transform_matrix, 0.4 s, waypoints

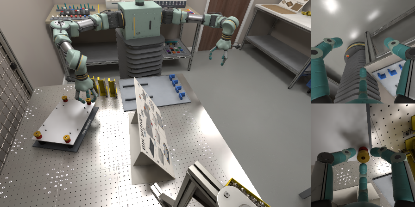R 503 -483 92, -1 -1 -100, -38 92 -1, 36, tips 0 -26 146, 23 13 146, -22 13 146. L 487 424 178, 0 1 -100, 97 -23 0, 94, tips 0 55 146, 47 -27 147, -47 -27 147. Base. Camera 1299 -460 767, -65 33 -69, 40 91 6
right matrix: -0.924 -0.383 -0.007 0.503 -0.383 0.924 -0.011 -0.483 0.011 -0.007 -1.000 0.092; gripper: 0.036; thumb: 0.000 -0.026 0.146; index: 0.023 0.013 0.146; middle: -0.022 0.013 0.146
left matrix: 0.228 0.974 0.003 0.487 0.974 -0.228 0.006 0.424 0.007 0.002 -1.000 0.178; gripper: 0.094; thumb: 0.000 0.055 0.146; index: 0.047 -0.027 0.147; middle: -0.047 -0.027 0.147
base: 0.000 0.000 0.000

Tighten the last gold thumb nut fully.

right matrix: -0.137 -0.991 0.004 0.503 -0.990 0.137 -0.012 -0.483 0.012 -0.005 -1.000 0.092
left matrix: 0.228 0.974 0.004 0.487 0.974 -0.228 0.005 0.424 0.006 0.003 -1.000 0.178; gripper: 0.093; index: 0.048 -0.028 0.147; middle: -0.047 -0.027 0.146
